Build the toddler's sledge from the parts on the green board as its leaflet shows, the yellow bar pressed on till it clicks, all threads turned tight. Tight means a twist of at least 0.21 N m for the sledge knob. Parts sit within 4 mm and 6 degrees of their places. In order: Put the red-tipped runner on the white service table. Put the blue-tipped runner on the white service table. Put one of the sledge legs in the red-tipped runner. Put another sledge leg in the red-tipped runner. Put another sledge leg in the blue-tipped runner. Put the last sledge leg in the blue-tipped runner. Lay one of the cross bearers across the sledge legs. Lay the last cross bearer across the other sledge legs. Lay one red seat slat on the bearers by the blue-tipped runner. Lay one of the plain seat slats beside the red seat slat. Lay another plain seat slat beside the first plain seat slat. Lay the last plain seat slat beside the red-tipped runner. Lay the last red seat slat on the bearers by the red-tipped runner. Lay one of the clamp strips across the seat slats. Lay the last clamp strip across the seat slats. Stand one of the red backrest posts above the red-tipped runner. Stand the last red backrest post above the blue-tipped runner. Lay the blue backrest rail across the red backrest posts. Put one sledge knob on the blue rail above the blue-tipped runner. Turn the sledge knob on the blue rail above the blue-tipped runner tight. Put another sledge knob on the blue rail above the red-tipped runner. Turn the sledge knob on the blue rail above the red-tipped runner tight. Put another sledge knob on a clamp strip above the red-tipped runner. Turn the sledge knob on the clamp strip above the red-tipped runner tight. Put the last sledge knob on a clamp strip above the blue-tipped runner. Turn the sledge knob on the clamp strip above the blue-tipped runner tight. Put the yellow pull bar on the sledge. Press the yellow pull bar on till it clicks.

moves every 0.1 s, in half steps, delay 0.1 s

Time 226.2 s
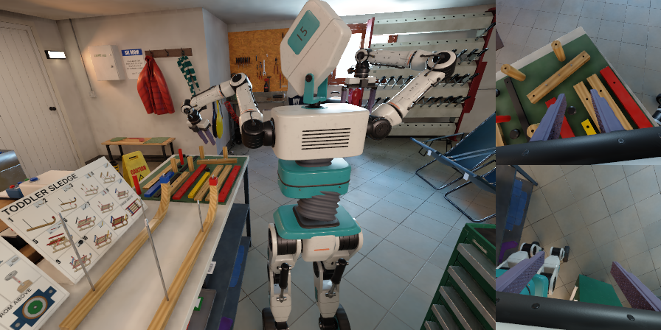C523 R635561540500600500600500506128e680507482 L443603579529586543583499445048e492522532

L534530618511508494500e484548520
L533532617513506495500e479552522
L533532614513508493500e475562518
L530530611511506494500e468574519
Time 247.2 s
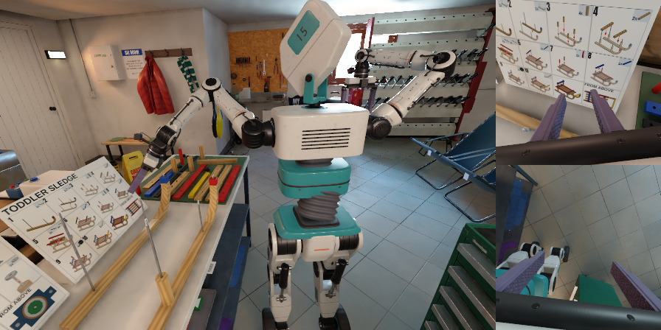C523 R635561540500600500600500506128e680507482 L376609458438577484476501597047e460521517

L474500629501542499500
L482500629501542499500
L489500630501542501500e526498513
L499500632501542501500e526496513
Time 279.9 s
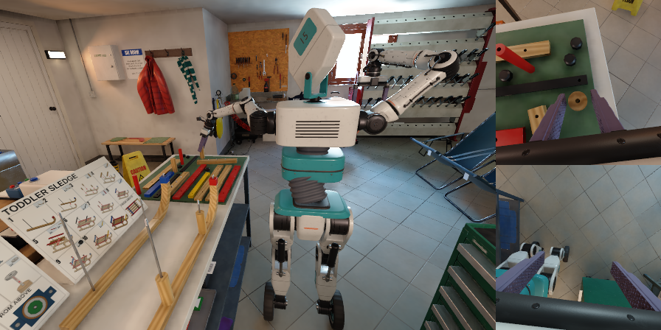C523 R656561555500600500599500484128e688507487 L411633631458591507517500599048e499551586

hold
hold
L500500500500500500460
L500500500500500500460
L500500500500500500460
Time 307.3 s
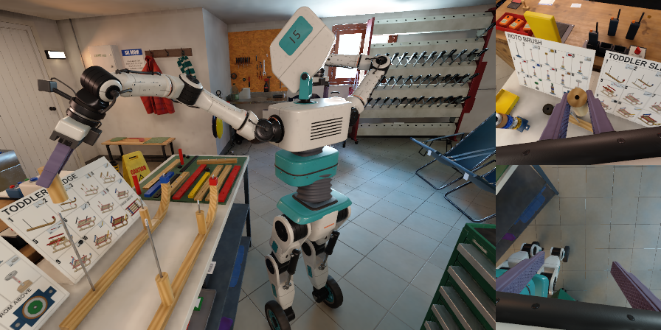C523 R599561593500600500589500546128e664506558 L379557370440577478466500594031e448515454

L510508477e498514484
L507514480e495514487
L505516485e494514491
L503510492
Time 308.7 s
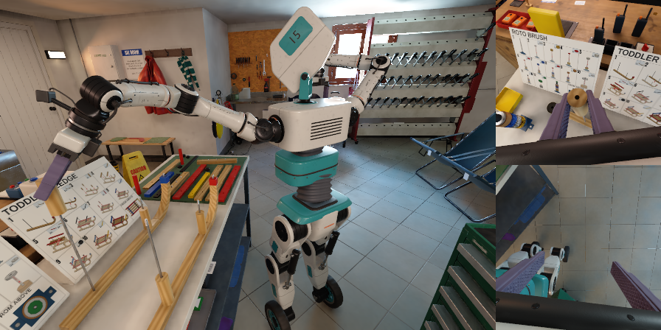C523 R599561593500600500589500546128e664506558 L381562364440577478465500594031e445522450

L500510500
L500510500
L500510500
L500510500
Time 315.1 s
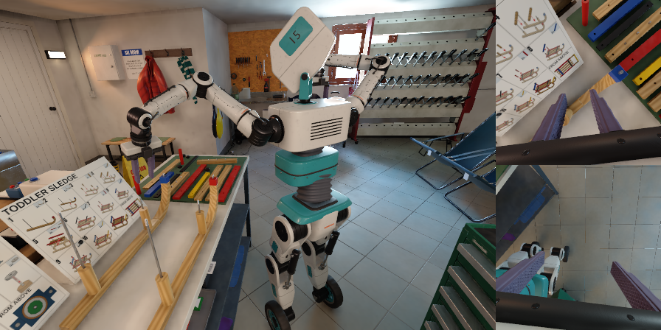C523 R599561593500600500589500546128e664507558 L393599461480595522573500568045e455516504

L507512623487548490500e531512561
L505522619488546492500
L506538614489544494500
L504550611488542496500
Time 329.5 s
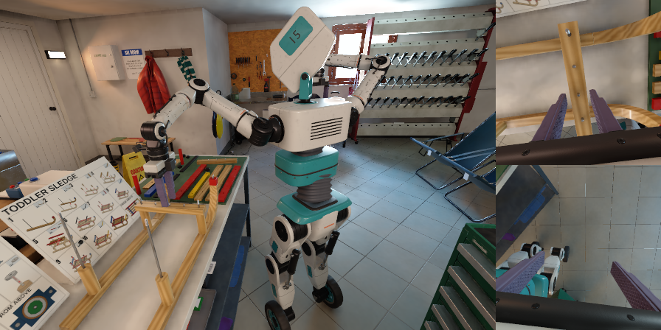C523 R599561593500600500589500546128e664506558 L423609430500600500516500599044e448520497

hold
hold
hold
hold
L490494528500492500500
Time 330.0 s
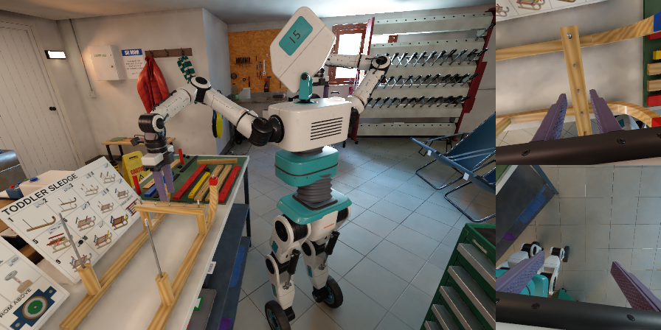C523 R599561593500600500589500546128e664506558 L423605430501600500516500599044e449519498

L479486560500482500500e521504546
L471480587500474500500e529508561
L464476603500468500500e533518571
L461480611500464500500e535524570
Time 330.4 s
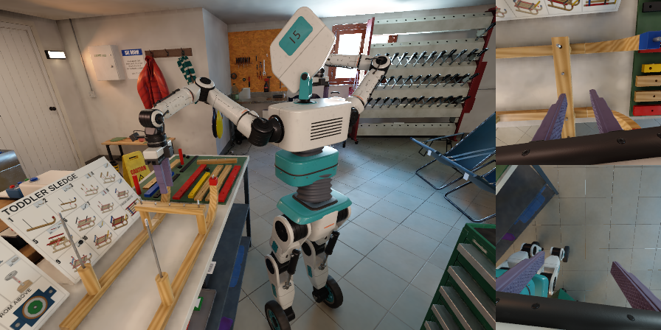C523 R599561593500600500589500546128e664506558 L419602442501600500504500600044e454520507

L459486612501464502500e536524563
L460492614503464501500
L460498614503464501500
L461510611502464499500
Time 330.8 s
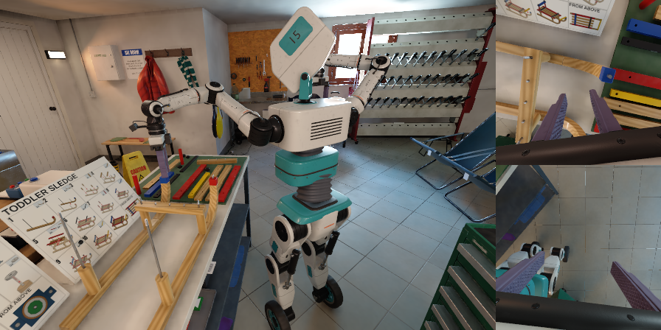C523 R599561593500600500589500546128e664506558 L410599467500600499476501597044e462526522

L461522611502466499500e520532533
L461534606503468501500
L465540599501468502500
L472538579501474502500
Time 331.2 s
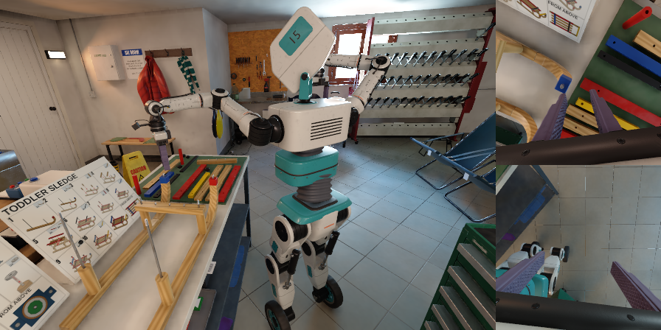C523 R599561593500600500589500546128e664507558 L402603491501600499452501588044e466535530

L480528556503482501500
L489514531503490501500
hold
hold
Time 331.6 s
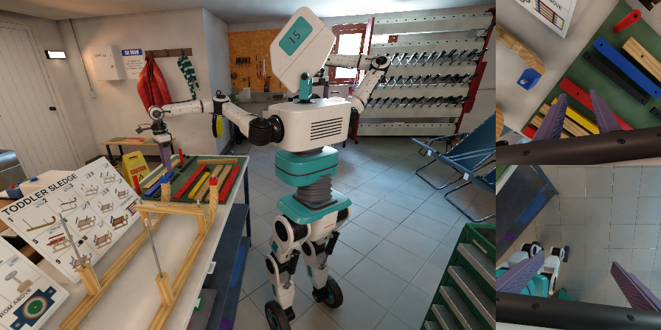C523 R599561593500600500589500546128e664507558 L397609504501600499439501580044e467541533

hold
hold
hold
B500500497
B500500488
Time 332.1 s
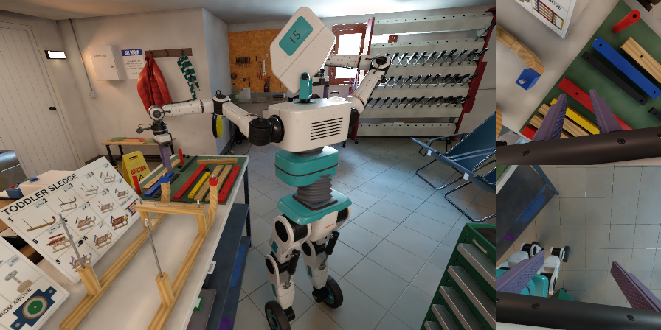C523 R599561593500600500589500546128e664507558 L397609504500600500439500580044e467541532

B500500475
L501500502 B500500463
R503500501 B500500452
L501500502 B500500442
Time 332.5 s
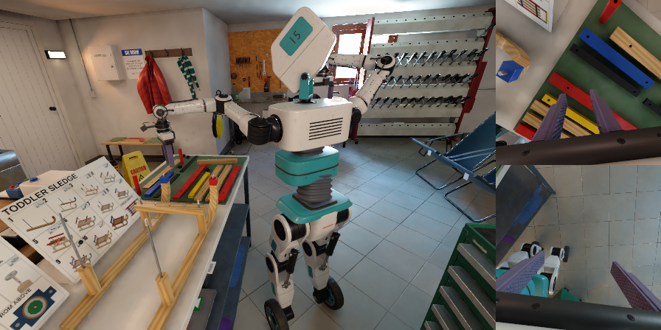C523 R606561591500600500592500540128e669507551 L399609517500600500445500584044e470541540

R502500499 L501500502 B500500435
B500500430
R502500499 L501498502 B500500427
B500500426
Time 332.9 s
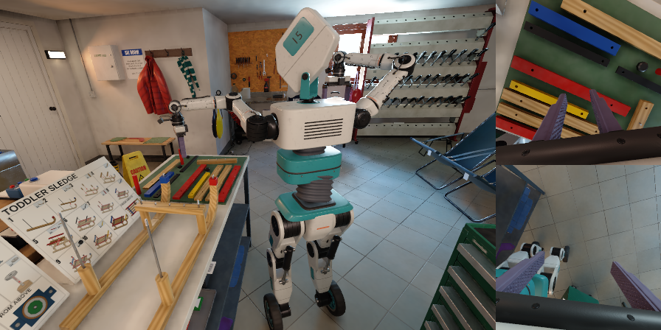C523 R626561581500600500598500521128e680507530 L408609550500600500463500593044e483541558

L500500500 B500500429
B500500433
B500500439
B500500448
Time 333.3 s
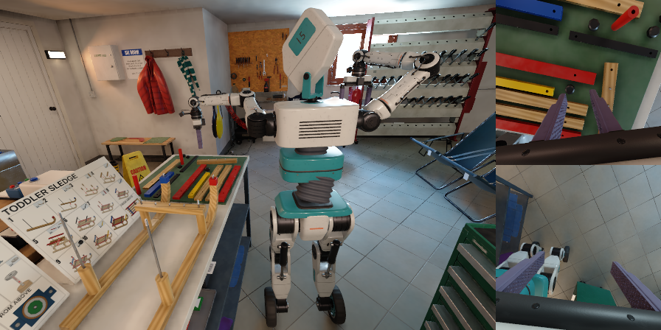C523 R646561566500600500600500499128e687507505 L426609584500600500484500599044e501541576

L498500499 B500500458
R497500501 B500500469
L498500499 B500500482
R499500502 L498500499
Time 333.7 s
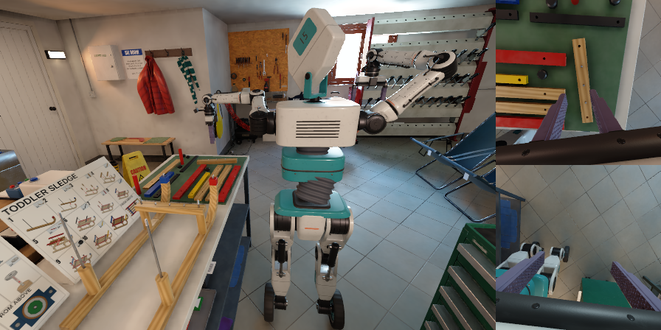C523 R656561555500600500599500485128e688507489 L440609603500600500498500600044e513541584

R499500502 L497500498
hold
hold
hold
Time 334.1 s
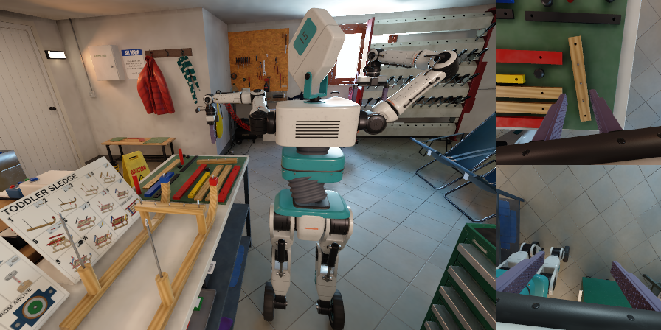C523 R656561555500600500599500484128e688507488 L441609604500600500499500600044e514541585

L502532504
L504562505
L506570506500502500500
L505560508
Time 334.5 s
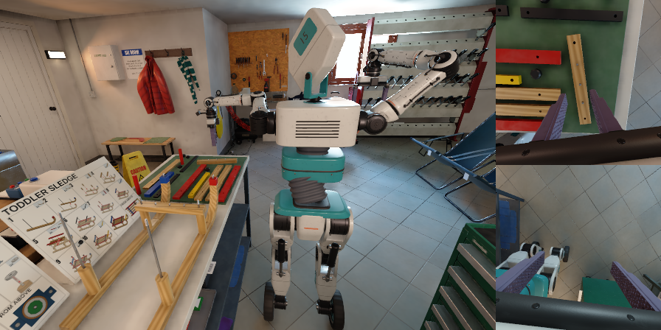C523 R656561555500600500599500484128e688507488 L442616604500600500499500600044e514545586

L502534504
L500510500
hold
hold
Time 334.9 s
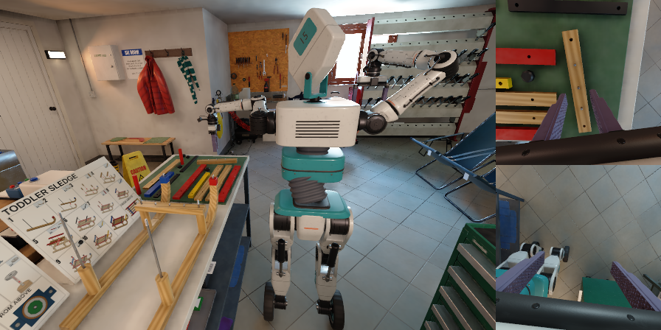C523 R656561555500600500599500484128e688507488 L442624605500600500500500600044e514549586

L500530500
L500558500e496522502
L500566500
L501560503
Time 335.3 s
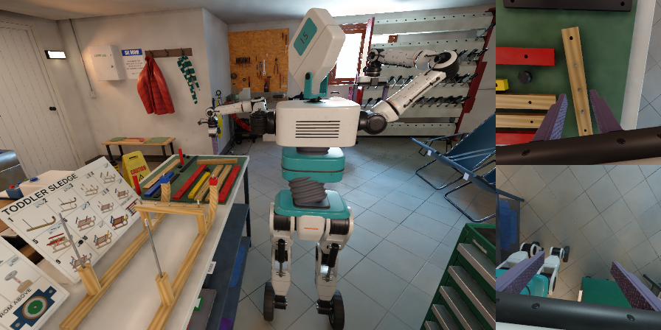C523 R656561555500600500599500484128e688507488 L442631605500600500500500600044e514552587

L500550500
L500540500
L498534499
L500530500
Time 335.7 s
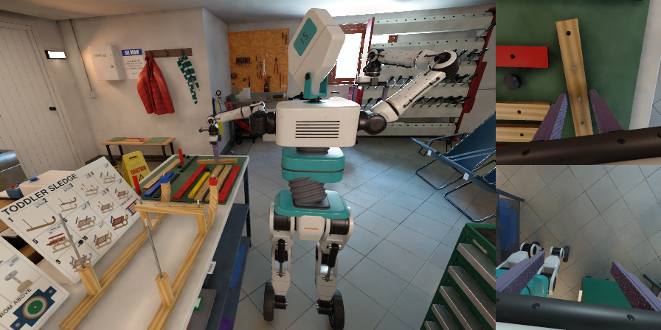C523 R656561555500600500599500484128e688507488 L442642605500600500500500600044e513558587

L500518500
hold
L500500500
L500500500500500500460
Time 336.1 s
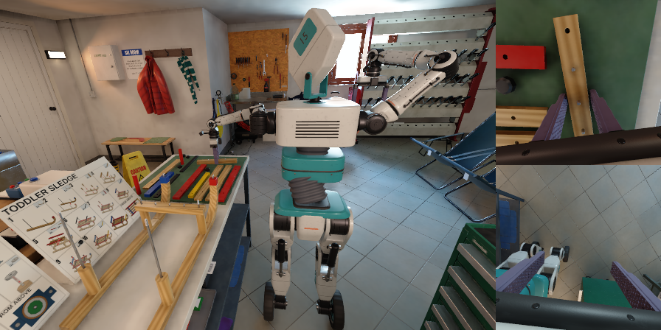C523 R656561555500600500599500484128e688507488 L442647605500600500500500600044e513561587

L500500500500500500460
L500500500500500500460
hold
L500498500500500500465
hold
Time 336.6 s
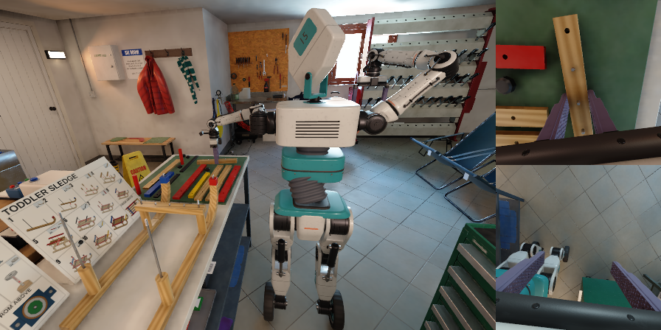C523 R656561555500600500599500484128e688507488 L442647605500600500500500600035e513561587

hold
hold
hold
L500500500
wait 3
L500476500
L500452500
L502446501e503464499
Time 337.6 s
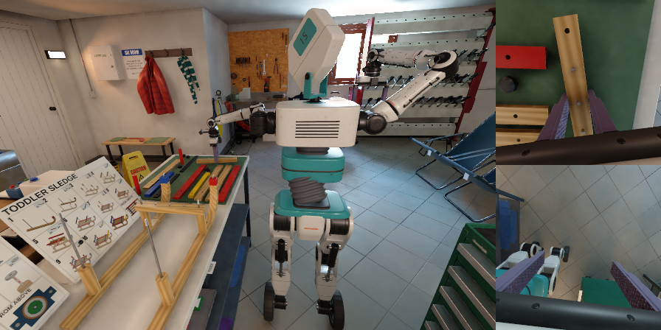C523 R656561555500600500599500484128e688507488 L442643605500600500500500600035e513560587

L500454500e501468498
L500472500e503488499
Le500496500
L500500500
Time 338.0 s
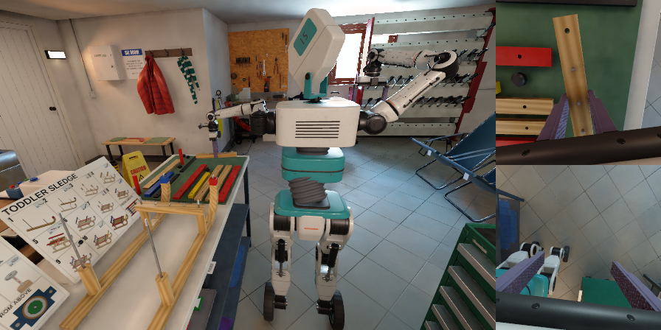C523 R656561555500600500599500484128e688507488 L442635605500600500499500600035e514555587

hold
L499496497500498500500
L495482481500482500500
L489466460500466500500
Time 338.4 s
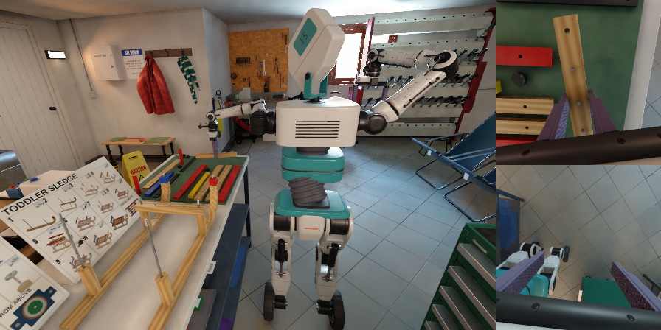C523 R656561555500600500599500484128e688507488 L442635604500600500497500600035e514554587

L487452445500454500500
L485446437498446499500
L483444436498442499500
L482444433500442500500
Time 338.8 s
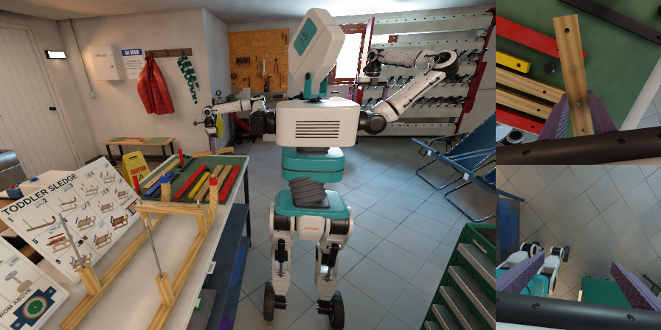C523 R656561555500600500599500484128e688507488 L439624592500600500460500592035e513549586

L482444433500444500500e487470494
L484444434498444499500e483470494
L487444433498444499500e483474494
L488446434497444501500e483476494
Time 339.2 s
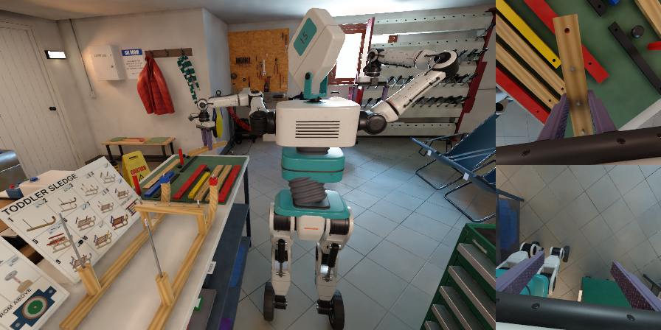C523 R656561555500600500599500484128e688507488 L435611577500600500424500566035e510543585

L490446435497444501500
L492444436500442500500
L493444435500442500500
L495444436500444500500
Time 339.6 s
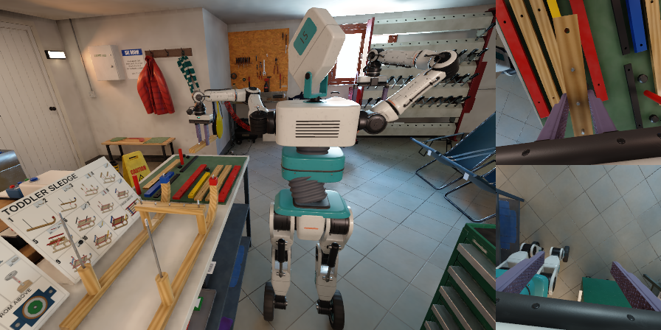C523 R656561555500600500599500484128e688506488 L433599563500600500403500526035e505538584

L496446434500444500500
L497446435498444499500
L499444436498444499500e472474485
L498444438500444500500e480452476
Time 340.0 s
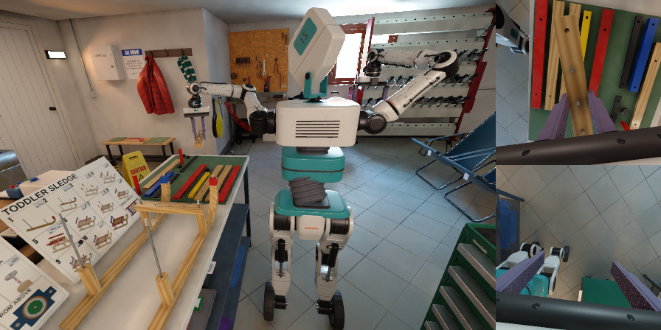C523 R656561555500600500599500484128e688506488 L432587548500600500402500482035e499534581

L499444436500444500500e478456475
L501444437497444501500e479458473
L504446439497444501500e482458472
L506446440500444500500e484456469
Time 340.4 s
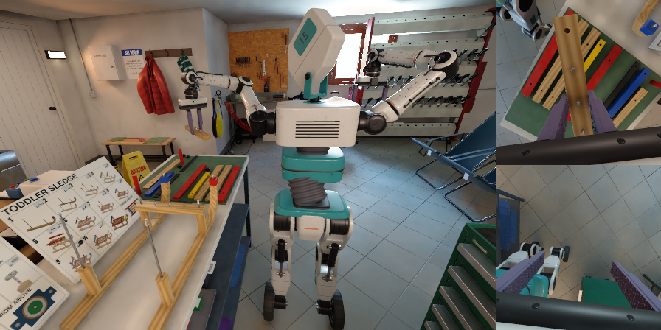C523 R656561555500600500599500484128e688507488 L432574534500600500419500441035e494524576

L506446440500444500500e483458466
L507444439498444499500e479466469
L506444440498442499500e484462465
L506448443500444500500e481466465
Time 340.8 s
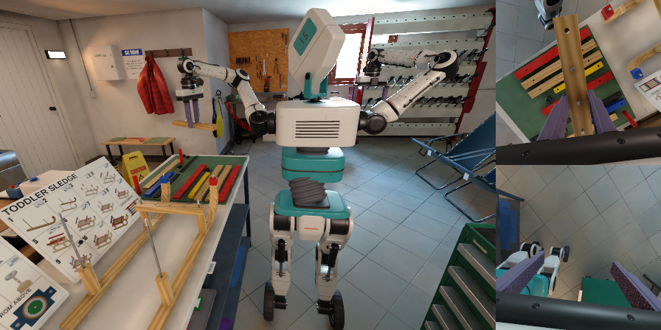C523 R656561555500600500599500484128e688507488 L433562520500600500452500412035e489515569

L507454450499454502500e478482475
L504464463499464502500e478492482
L503482480498480499500
L501496494
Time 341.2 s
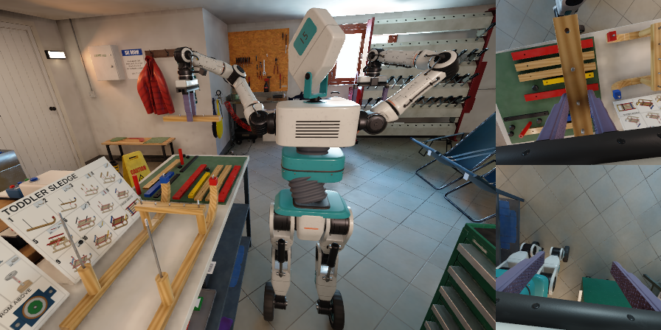C523 R656561555500600500599500484128e688507488 L434553510500600500484500401035e484509562

hold
hold
hold
B495500500
B487500500
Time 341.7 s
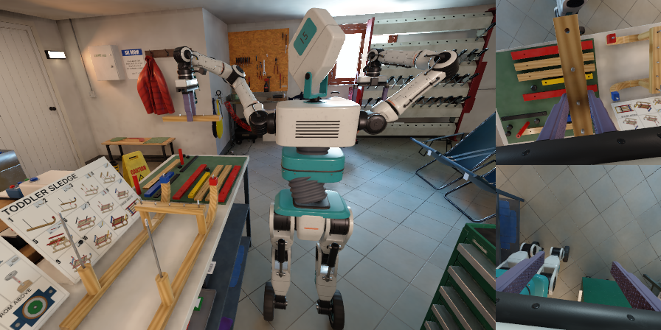C523 R656561555500600500599500484128e688507488 L434553510500600500484500401035e484510562

B478500500
B469500501
B461500501
B454500500
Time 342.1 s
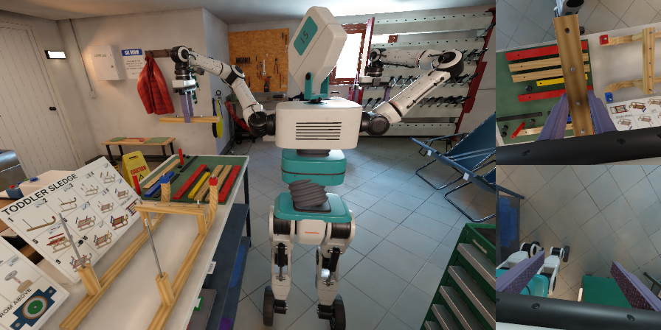C523 R655561546500600500599500484128e686507479 L433553501500600499484499401035e482510553

B448500500
B442500500
B438500500
B435500501
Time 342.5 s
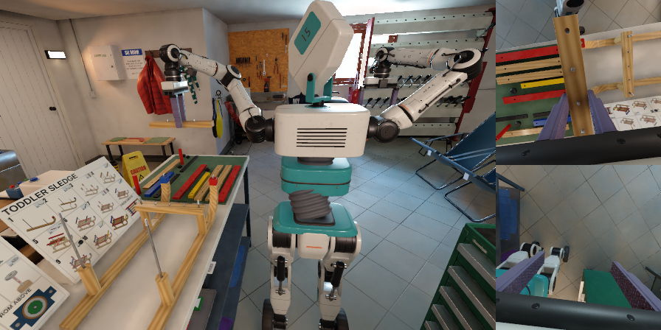C523 R651561523500600500599500485128e683507456 L429553479500600499484499401035e479510530

B434500501
L500498500 B433500500
B434500500
B435500501
